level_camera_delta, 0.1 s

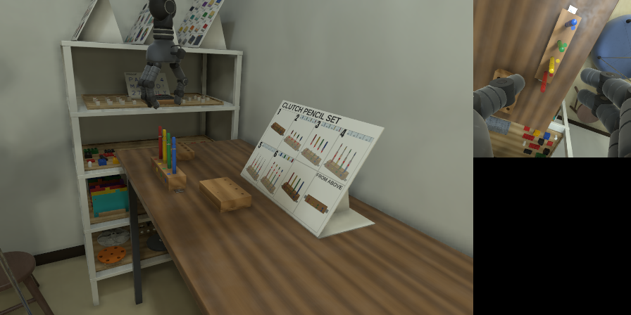R -216 152 983, 1 100 2, -66 2 -75, 70, tips 0 -47 176, 15 46 178, -15 46 178. Base. Camera 412, 2 32 95, 100 -5 0

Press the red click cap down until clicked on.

R503496479499500500501t500500500i500500500m500500500 B500500500
